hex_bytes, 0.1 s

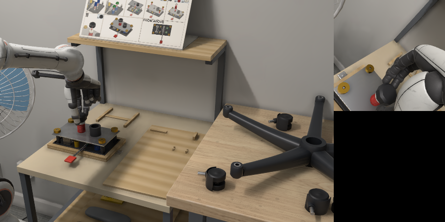R -313 662 1317, 1 100 -1, 7 1 100, 47, tips 22 32 176, 34 101 178, 9 101 178, -14 57 94, -30 55 85. Base. Camera 785, 0 44 90, 100 -1 0

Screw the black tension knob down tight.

8088067F780D80E6D1A72800800800800800800800800800800800800800800800800800800
